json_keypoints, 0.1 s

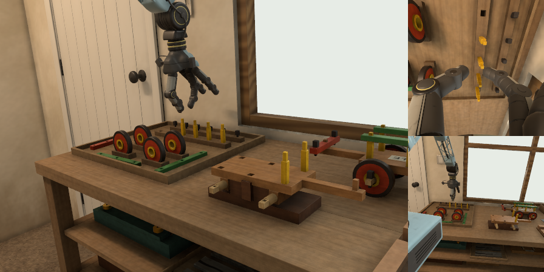R 847 115 964, 9 1 -100, 98 16 9, 24, tips 0 -25 176, 30 124 157, 0 23 178, -30 124 157. Camera 123 -890 1181, 60 76 -26, 77 -63 -6
{"arm": {"points": [836.1, 114.0, 1083.0, 824.8, 112.0, 961.5, 868.5, 118.9, 965.5], "thumb": [0.0, -24.9, 175.7], "index": [30.3, 124.4, 157.2], "middle": [0.0, 22.8, 178.2], "ring": [-30.3, 124.5, 157.0]}}

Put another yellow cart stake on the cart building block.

{"arm": {"points": [847.0, 149.6, 1067.9, 836.1, 148.0, 946.4, 880.2, 155.0, 950.6], "thumb": [0.0, -25.1, 175.5], "index": [30.3, 124.2, 157.7], "middle": [0.0, 22.7, 178.3], "ring": [-30.3, 124.6, 156.9]}}
